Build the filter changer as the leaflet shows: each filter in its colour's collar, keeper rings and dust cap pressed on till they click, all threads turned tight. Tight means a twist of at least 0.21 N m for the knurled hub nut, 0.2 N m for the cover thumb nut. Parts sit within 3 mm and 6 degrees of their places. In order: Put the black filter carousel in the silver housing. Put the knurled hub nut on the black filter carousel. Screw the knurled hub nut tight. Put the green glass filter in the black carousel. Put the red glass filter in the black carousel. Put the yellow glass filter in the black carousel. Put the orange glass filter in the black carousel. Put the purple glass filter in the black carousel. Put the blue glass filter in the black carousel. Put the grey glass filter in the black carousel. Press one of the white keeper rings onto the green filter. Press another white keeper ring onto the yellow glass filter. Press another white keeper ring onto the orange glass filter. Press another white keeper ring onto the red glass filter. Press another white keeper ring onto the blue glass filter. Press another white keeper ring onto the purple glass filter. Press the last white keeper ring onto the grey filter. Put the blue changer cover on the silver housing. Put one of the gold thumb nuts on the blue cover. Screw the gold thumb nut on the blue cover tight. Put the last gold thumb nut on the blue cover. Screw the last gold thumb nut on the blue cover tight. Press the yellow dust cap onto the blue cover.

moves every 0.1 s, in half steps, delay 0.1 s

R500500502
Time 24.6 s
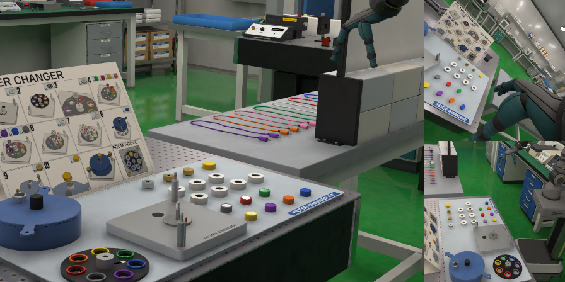C515 R577551609500600500439500579081t513490603i520589604m505590605e654509538

hold
Ri501500500
Rm501500500
Ri502500500m502500500
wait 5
B501503501
B504511505
B509522510
B514533515
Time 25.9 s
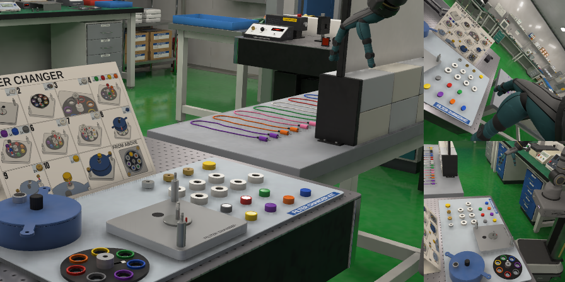C515 R573551607500600500438500579081t513490603i520589604m505590605e650509537

B518544520
B521553524
B524560527
R498500500 B525564529
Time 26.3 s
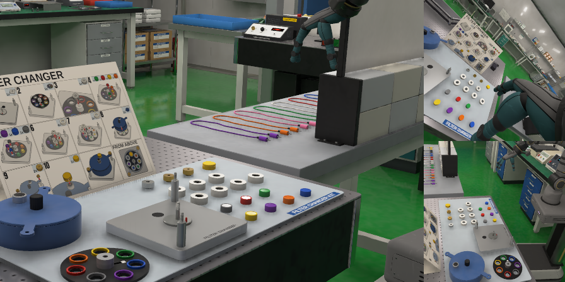C515 R547551595500600500433500575081t513490603i520589604m505590605e629509530

B526567531
B526567531
B526566530
B524562528
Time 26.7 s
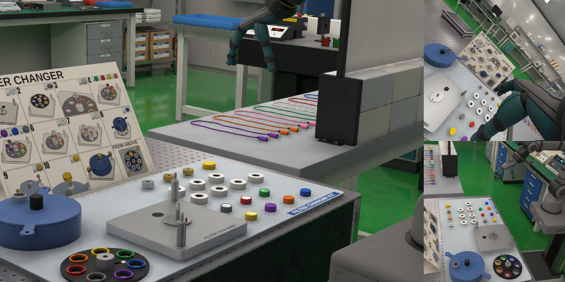C515 R515551577500600500427500569081t513490603i520589604m505590605e602509519

B522556525
B519548522
B516538518
B512528513
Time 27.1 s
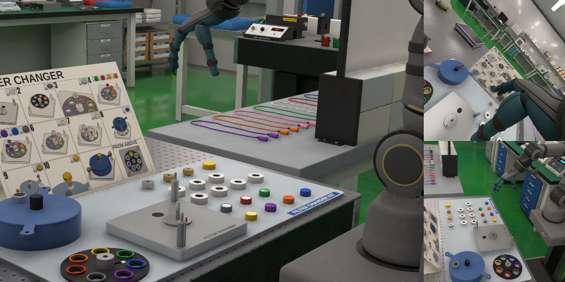C515 R492551562501600500423500564081t513490603i520589604m505590605e582509510

B507516507
hold
hold
hold
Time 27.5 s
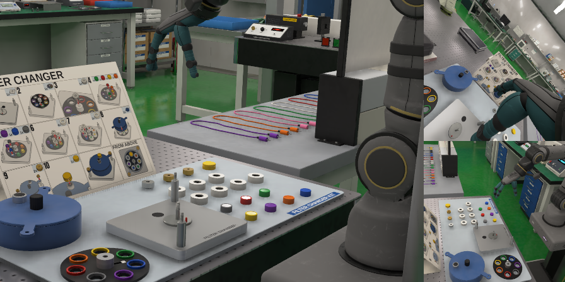C515 R487551559500600500422500563081t513490603i520589604m505590605e578509507

hold
hold
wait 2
R500504502
R500514502e500514500
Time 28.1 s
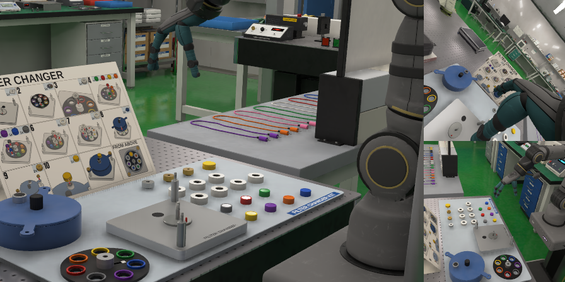C515 R487551559500600500422500563081t513490603i520589604m505590605e578509507

R500526502e500528500
R500532502e500536500
R500524502e500526500
hold
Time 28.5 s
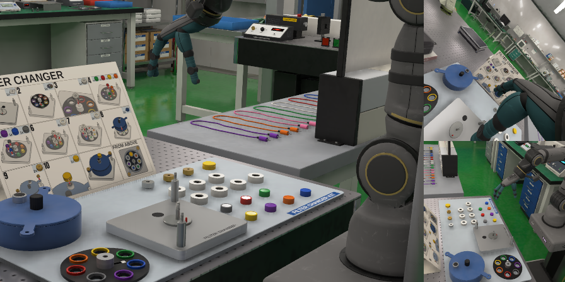C515 R487555559500600500422500563081t513490603i520589604m505590605e578514507

hold
hold
hold
R498510500501500496500
R494528499502498488500
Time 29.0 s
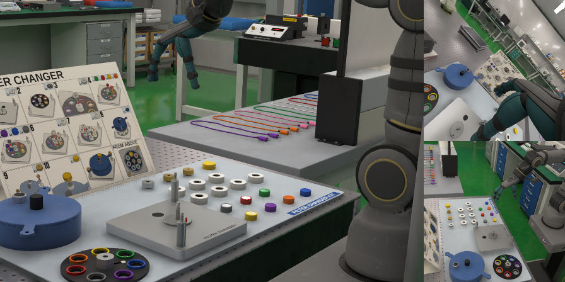C515 R487556559501600500422500563081t513490603i520589604m505590605e578514507

R489558494504498478500
R483586491508494467500
R481612484510492459500
R482632478511488453500
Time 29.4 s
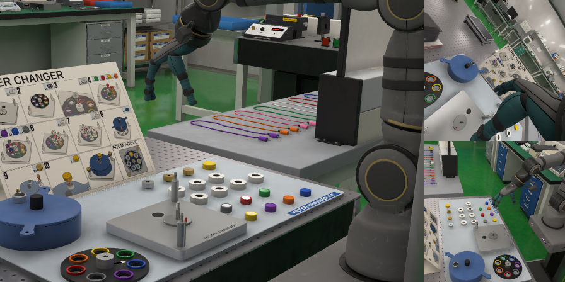C515 R486569557517598504422511561081t513490603i520589604m505590605e572514511

R481646472513484452500e426514549
R483650462512478456500e425522563
R480644454511472461500e428530578
R477630441507468473500e437538586
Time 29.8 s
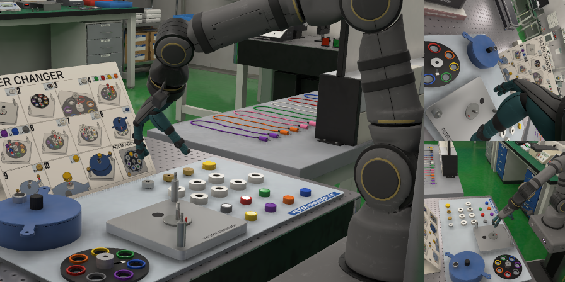C515 R483593552542590514421529554081t513490603i520589604m505590605e559517521

R467610429503464486500e444544591
R458582419498464502500e458550596
R450550417493468517500e472556596
R444520420486478532500e486560597
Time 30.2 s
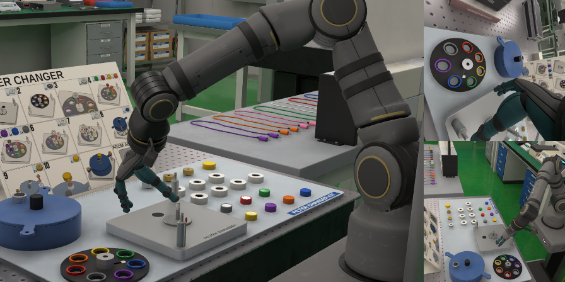C515 R477609539542588524413532537081t513490603i520589604m505590605e550525537

R444490430478488541500e500564596
R445466447473500546500e512564590
R451450466473508546500e517560581
R458442484473514544500e522554567
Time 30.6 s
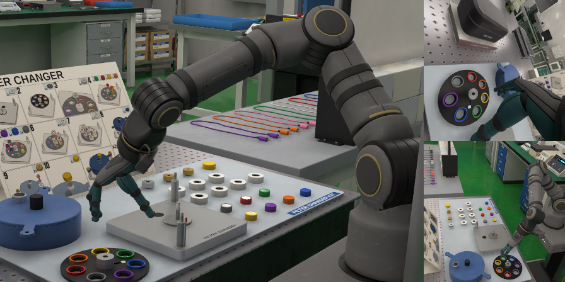C515 R467606528518598512406514531081t513490603i520589604m505590605e551536552

R468446496477514536500e521544551
R479458502483510525500e518532534
R489476502491506515500e511518518
R496488501
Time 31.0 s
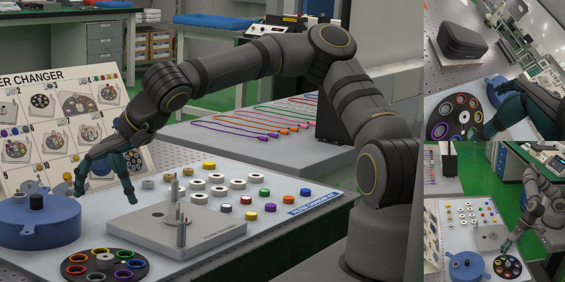C515 R461598527501600501407501537081t513490603i520589604m505590605e554542559

hold
hold
hold
R502508500498490500500t500504501i500492501m500495500
R502516502498478500500t500510501i500487501m500489500
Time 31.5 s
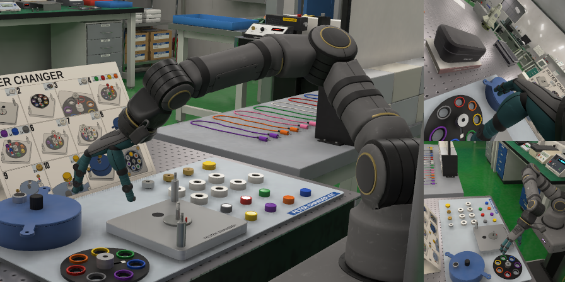C515 R461598527500600500407500536081t513490603i520587605m505589605e554543559

R502526502498466500500t500511501i500486501m500488500
R500532502500460500500t500513500i500489500m500488500
R500544500500458500500t500511500i500489500m500488500
R500556500500458500500t500512500i500495500m500488500e507548530
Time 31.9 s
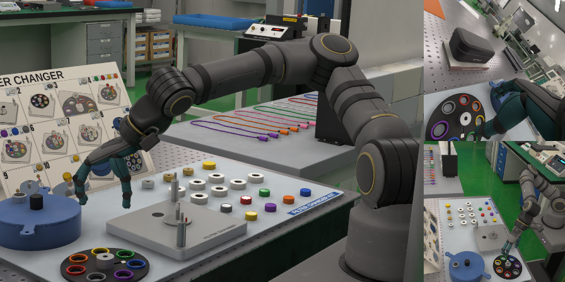C515 R461603527500600500401500516055t513505605i520571606m505574605e556547563

R502562502500458500500t500506500i500496500m500495500e505554529
R502564502500458500500t500504500i500497500m500496500
R502554502500456502500i500498500m500499500
R500544502498458502500t500506499i500496499m500496499
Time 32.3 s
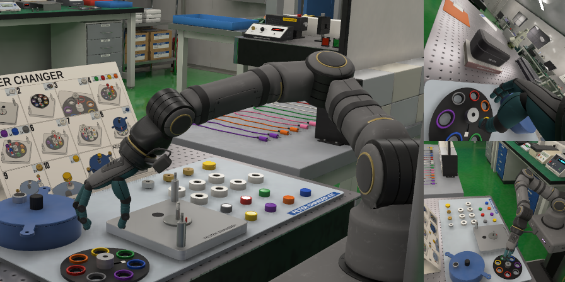C515 R461614527500600500400500490043t513511605i520566606m505567605e557556568

R500530502498462500500t500500499i500499500m500499500
R500522502500470500500t500505500i500497500m500497500
R500512502500482500500t500499500i500501500m500501500
hold
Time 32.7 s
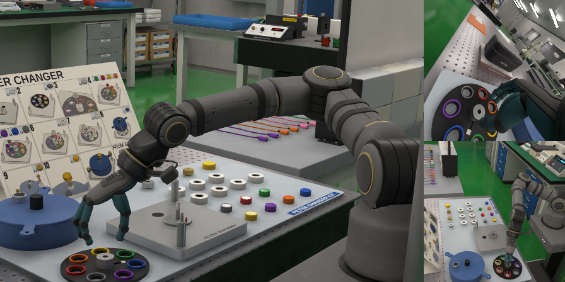C515 R461619528500600500404500471037t513515604i520564605m505564605e557562570

R500500502500498500500t500498500m500501500
hold
hold
R503516496
R505530495
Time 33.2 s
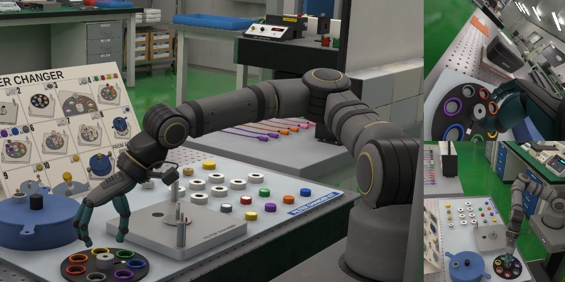C515 R461619528500600500405500470040t513513604i520565605m505566605e557562570

R505542495e495518503
R505538497t500503500i500497500m500497500
R502530498t500505500i500495500m500495500
R500520500
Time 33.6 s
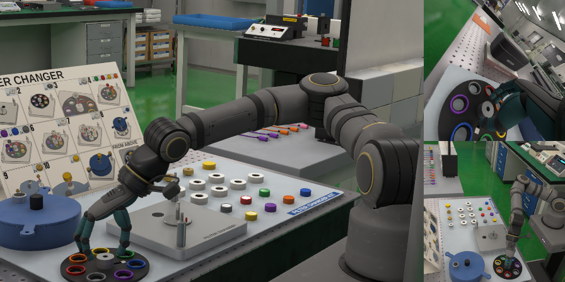C515 R462626527500600500404500470036t513515604i520563605m505563605e556565570

Rt500504500i500495500m500495500
Rt500503500i500496500m500495500
Rt500503500i500496500m500495500
Rt500503500i500496500m500495500
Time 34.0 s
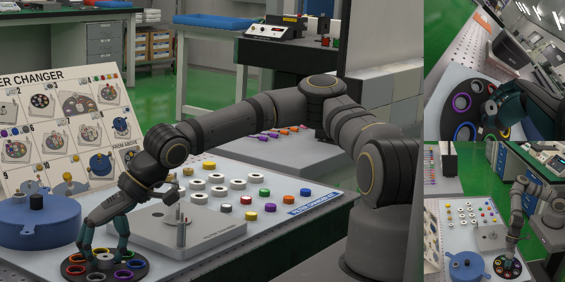C515 R462627527500600500404500470026t513519604i520558605m505557605e556565570

Rt500499500i500496500m500498500
Rt500501500i501500500m500499500
Rt500506499i500498499m500497499
R502496502t501512498i499496499m500495498
R502486502t501514497i499494499m500494498
R502472502500502500500
R502452502500516500500t501513497i499492498m500492497
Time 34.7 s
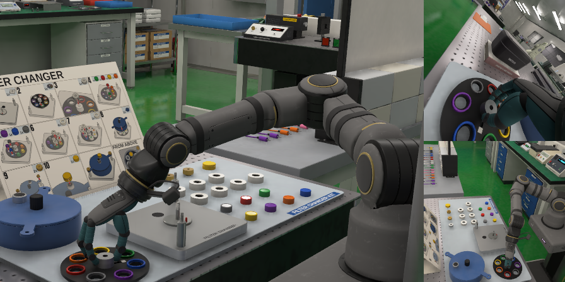C515 R462626527500600500404500471023t513521604i520556605m505556605e556565570

R503436505500532500500
R511418516500544500500e521442488
R521406530500548500500e533440488
R533408551500548500500e550446491
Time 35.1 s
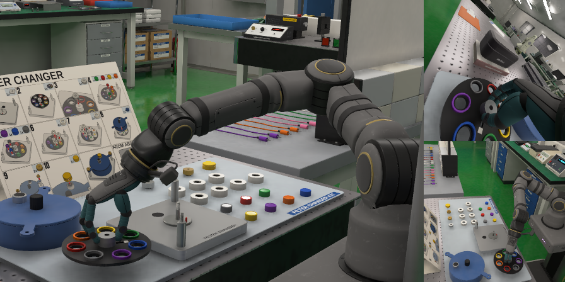C515 R463613529500600500400500492022t513521604i520556605m505556605e559556568

R542420567500548500500e561450491
R552440581500550500500e571460493
R559456588500550498500e574468494
R562474595500550498500e575476492
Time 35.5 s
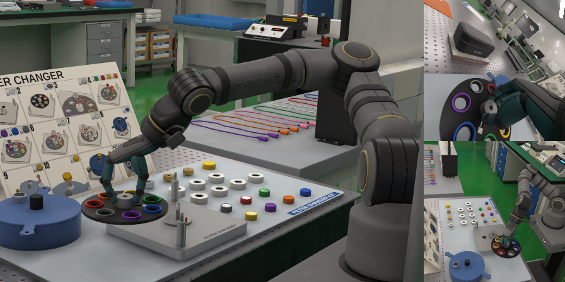C515 R471602542500600500402500521022t513521604i520556605m506556605e571548567

R563486597500548498500e571482491
R563496597502548500500e567486488
R564504595502548500500e561488489
R559518588502550500500e549490489
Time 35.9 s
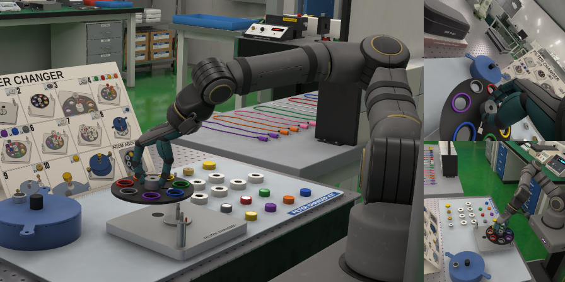C515 R482601558500600500412500548022t513521604i520556605m506556605e583546566

R550528579500550500500
R536536558500548500500
R524536537500544498500
R513532519500538498500
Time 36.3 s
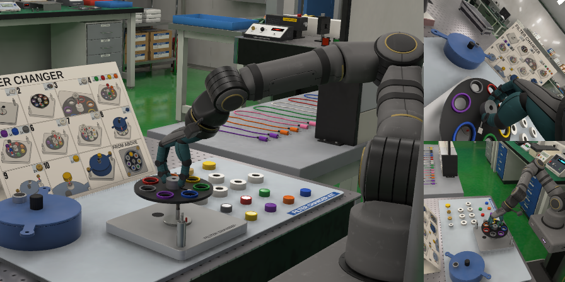C515 R489606569500600500429500571022t513521604i520556605m506556605e586544564

R506526509502528500500
R503514505502518500500
hold
R500500500
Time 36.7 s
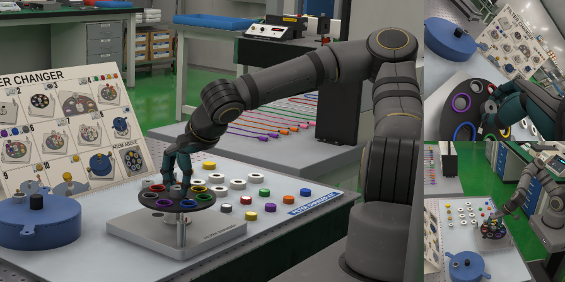C515 R490610570500600501439499579022t513521604i520556605m506556605e583542563

hold
hold
R500500500498500502500
R502504498495500503500
R502516498
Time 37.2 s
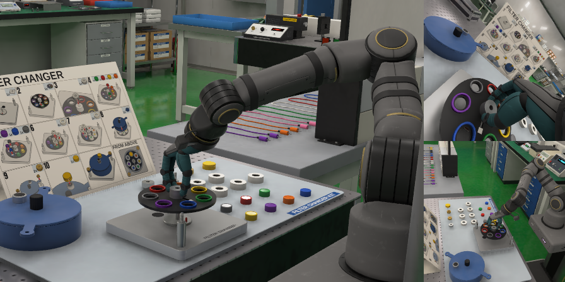C515 R490610570500600500439500580022t513521604i520556605m506556605e583543564

R502528500496500501500
R502536500498500500500
R500538500
R500532500e492516511
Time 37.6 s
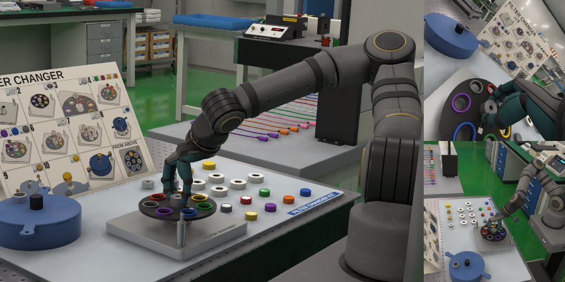C515 R491616570499600498440501580022t513521604i520556605m505555605e583544565

R500526500
hold
R500506500
hold
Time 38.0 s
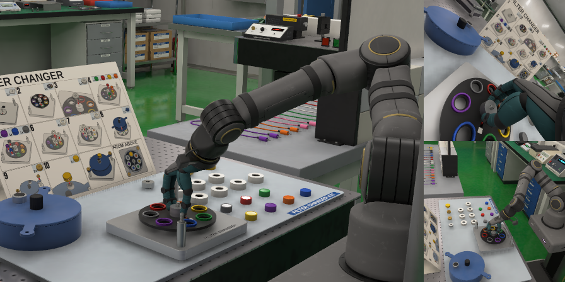C515 R491619570499600498440501580022t513521604i520556605m505555605e582546566

hold
hold
hold
R500500500
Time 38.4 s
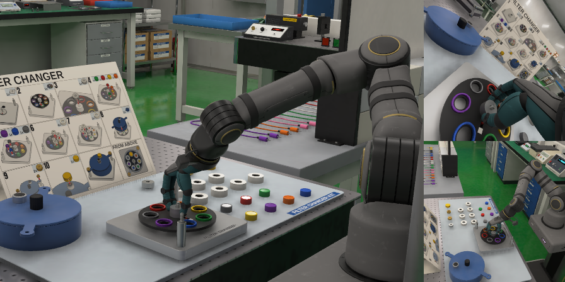C515 R491619570499600498439501580022t513520604i520555605m505555605e582546566

R500502500t501512497i499494498m500494498
R500504500
hold
R500504502t501509498i499496499m500495499
Rt500503500i500499500m500498500
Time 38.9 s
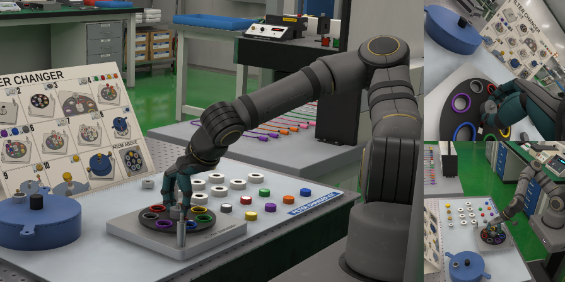C515 R491620570499600498439501580022t513520604i520555605m506556605e581546566

Rt500499500i500501500m500501500
Rt500499500
Rt500498500i500502500m500502500
Rt500497500i500503500m500503500
Rt500494500i500506500m500507500
Rt499492499i500507500m500508499
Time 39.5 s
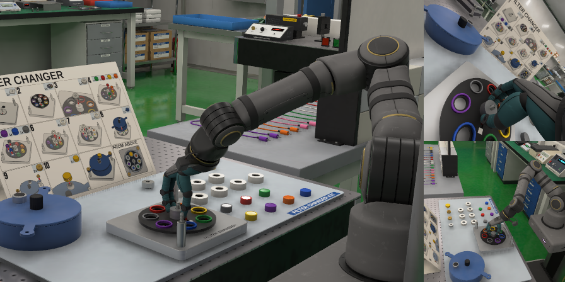C515 R491620570499600498439501580029t513517605i520558605m506558606e581547566

Rt499496500i500506500m500506500
hold
Rt500501500
R500496500
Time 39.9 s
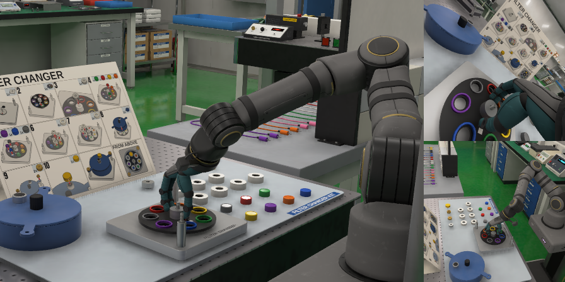C515 R491621570499600498439501580040t513512605i520565605m506565606e581547566

R500494500
R500488500
R500482500
R500472502
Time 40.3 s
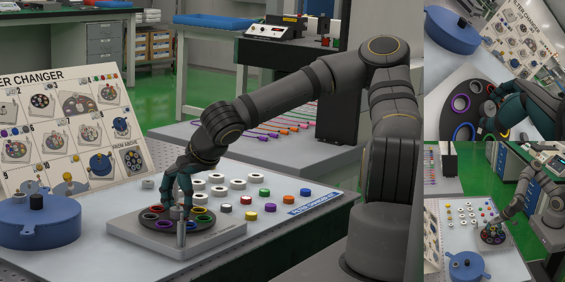C515 R491619570499600498440501580040t513513604i520565605m506566606e582546566

R500462502t500502500i500498500m500498500
R499450508500496500500t500504500i499498500m500497499
R495440517500492500500t500502500m500498500
R486434544500488500500t500503500i500498500m500498500
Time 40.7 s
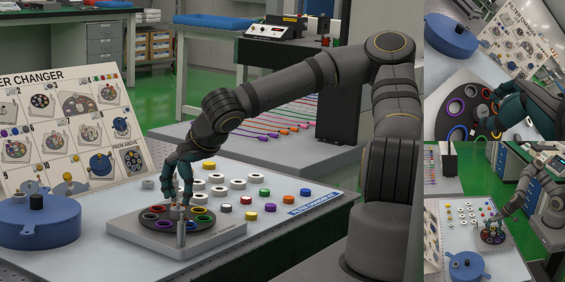C515 R490611571499600499438501578035t513515604i520564605m506563605e584544564

R477436571500486500500t500499500i501500500m500501500e507512505
R469452598500486500500i500501500e495526517
R465472611500486500500t500499500i500501500m500501500e481538525
R465494620502488498500e471542527
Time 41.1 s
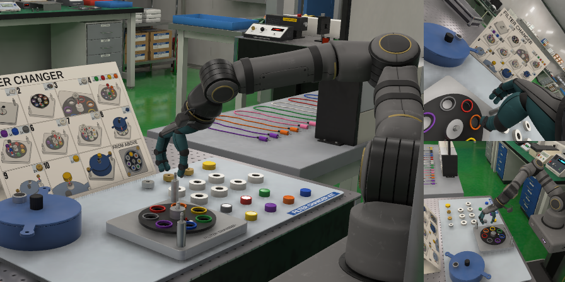C515 R486602585500600498432501573036t513515604i520564605m506564605e584547566

R463510621502488500500
R465520622502488500500
R463526619502486500500
R466530618502486500500
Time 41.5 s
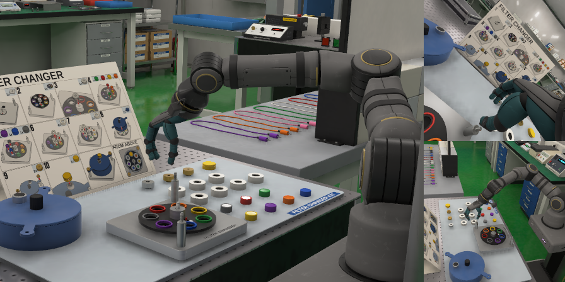C515 R480605605500600498426501568036t513515604i520564605m506564605e577555570

R464534615502486500500e434564518
R464540615502488500500e425570510
R465546609502488500500e416572501
R473550591504488501500
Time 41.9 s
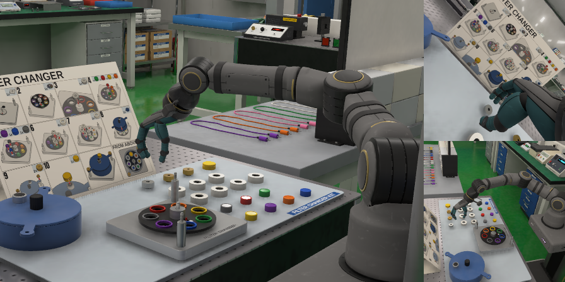C515 R474611625500600498421502562036t513515604i520564605m506564605e564566573

R480548565504488501500
R488542541504490501500
R494534523502492500500
R498522510
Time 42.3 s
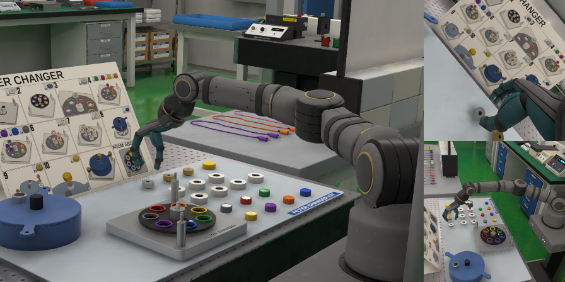C515 R471619634500600499417501556036t513515604i520564605m506564605e554574571

hold
hold
hold
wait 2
R498498500
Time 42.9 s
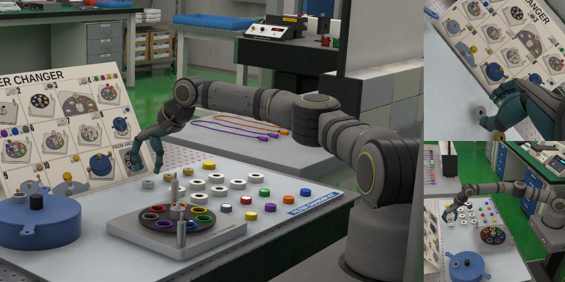C515 R471620634500600499417501555036t513515604i520564605m506564605e554574571

R498496500
hold
hold
hold
R504516501
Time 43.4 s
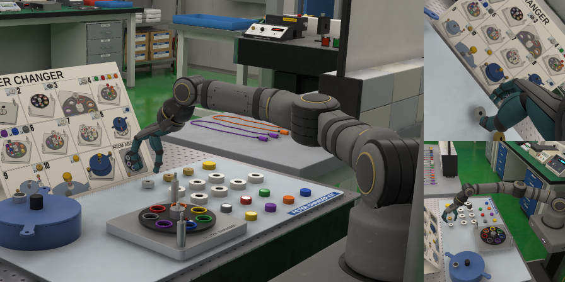C515 R471620634500600499417501556036t513515604i520564605m506564605e554574571

R504534503502498500500
R506546503
R502542500t500503500i500497500m500497500
R502532500t500505500i500495500m500495500
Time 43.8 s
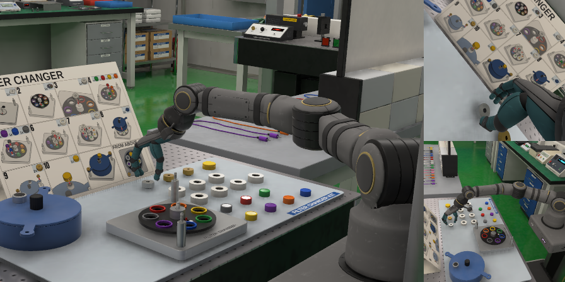C515 R472626634500600500416500555036t513515604i520563605m506563605e555577572

R500520500m500495500
Rt500504500i500495500m500495500
R500504500t500504500i500495500m500495500
Rt500499500i500495500m500495500
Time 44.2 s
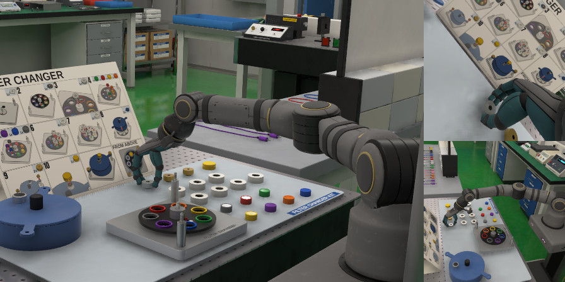C515 R472629634500600500416500555025t513520604i520557605m506557605e555578572

Ri500495500m500495500
Rt500501500i500499500m500499500
Rt500507499i499499499m500499499
Rt501512498i499498499m499498499
R502500500t501513497i499496499m499496498
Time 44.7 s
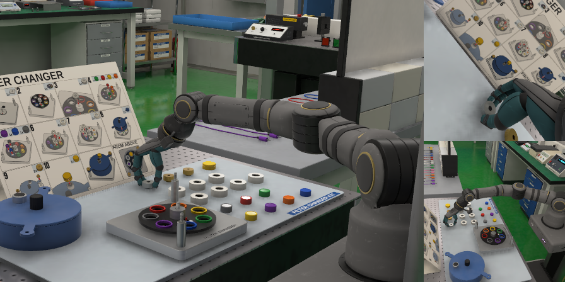C515 R472629634500600500416500555023t513520605i520556605m506555605e555578572

R502502500
Ri499494498m500495498
Ri499493498
hold
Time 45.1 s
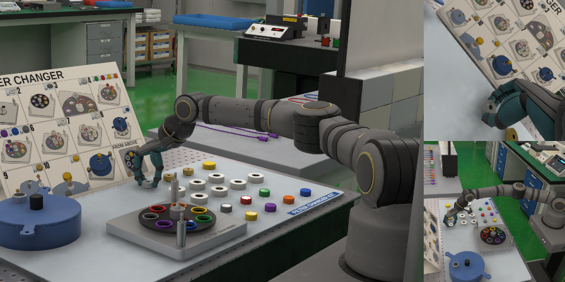C515 R472629634500600500416500555021t513522604i520556605m505555605e555578572

hold
R500500500
R500496500
R500488500
R500478498500498500500
R501466496500486500500
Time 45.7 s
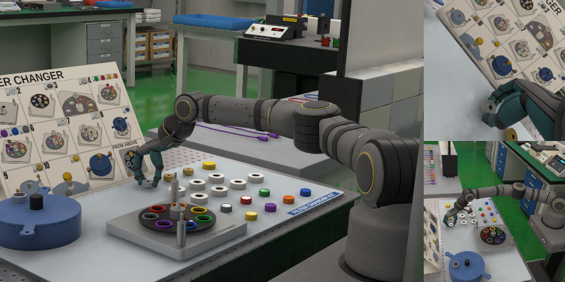C515 R472628634500600500416500555021t513521604i520556605m505555605e555577572

R503456493500470500500
R505442483500458500500
R509432471500454500500
R512430456500454500500e523482508
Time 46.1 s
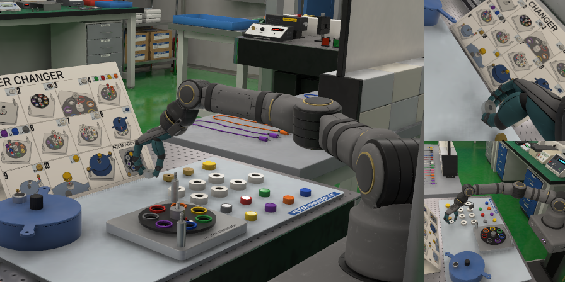C515 R472619632500600500407500537021t513521604i520556605m505555605e555575572

R517438444498454500500e535486509
R519450432498454500500e547492511
R522458427498454498500e545492510
R523466423500454498500
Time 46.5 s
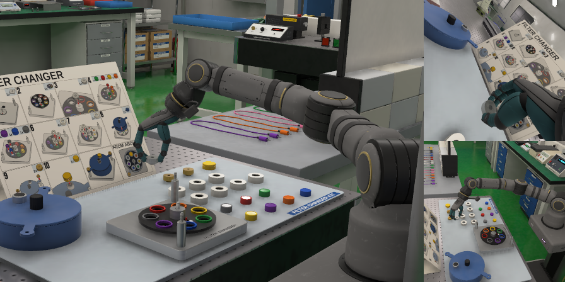C515 R475610622500600500401500511021t513521604i520556605m505555605e562573573

R523474421498454498500
R524478417498454500500
R524484417498452500500
R524486415498452500500
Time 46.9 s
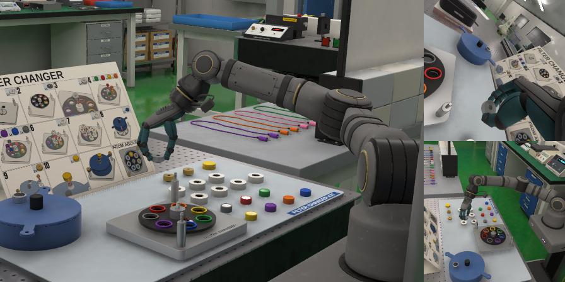C515 R479605608500600501401500483021t513521604i520556605m505555605e570572575

R524490415498454500500
R524492415498454500500e522512504
R524496415498454500500
R524500415498452498500
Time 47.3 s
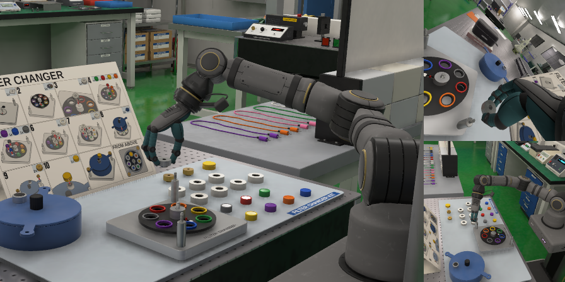C515 R483604594500600501410500457021t513521604i520556605m505555605e575574575

R524502417498454498500t500510498
R524506417498454498500
R523512419498454500500e508522501
R522520425498454500500
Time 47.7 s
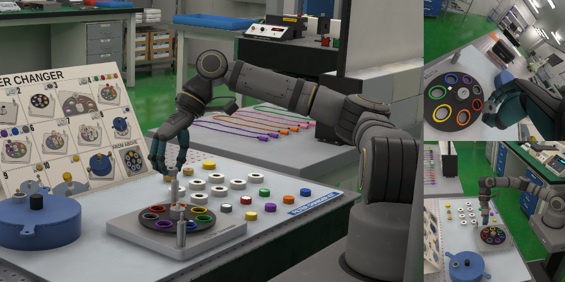C515 R487605580500600501425501434021t512521604i520555605m505554605e577575575

R520528437498454500500
R513532454498454498500
R508532469498456498500
R503526484498464498500
